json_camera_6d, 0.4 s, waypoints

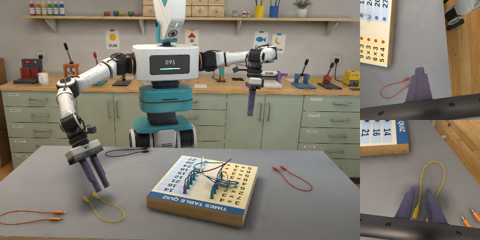R -285 242 1207, 47 88 -6, -58 25 -78, 28. L 322 -31 1520, -5 97 22, 4 -22 97, 0. Base. Camera 660, 1 -95 -30
{"right": {"position": [-0.285, 0.242, 1.207], "rotation": [0.668, -0.399, -0.628, -0.580, 0.250, -0.775], "gripper": 0.028}, "left": {"position": [0.322, -0.031, 1.520], "rotation": [-0.998, -0.061, 0.023, 0.036, -0.219, 0.975], "gripper": 0.000}, "base": [0.000, 0.000, 0.000]}

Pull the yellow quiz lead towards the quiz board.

{"right": {"position": [-0.284, 0.249, 1.203], "rotation": [0.678, -0.401, -0.616, -0.570, 0.243, -0.785], "gripper": 0.028}, "left": {"position": [0.349, -0.034, 1.595], "rotation": [-0.987, -0.054, 0.153, 0.163, -0.299, 0.940], "gripper": 0.000}, "base": [0.000, 0.000, 0.000]}
